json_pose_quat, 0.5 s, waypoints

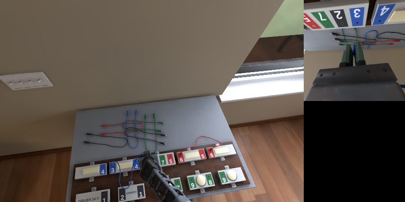R 414 119 113, 53 -5 -85, -6 99 -9, 11. Base. Camera 190 156 1003, 54 -11 -84, -16 -99 2
{"arm": {"position": [0.414, 0.119, 0.113], "rotation": [0.273, -0.039, 0.960, -0.036], "gripper": 0.011}, "base": [0.000, 0.000, 0.000]}

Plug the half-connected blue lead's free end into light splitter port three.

{"arm": {"position": [0.402, 0.129, 0.090], "rotation": [0.267, 0.005, 0.964, -0.002], "gripper": 0.000}}
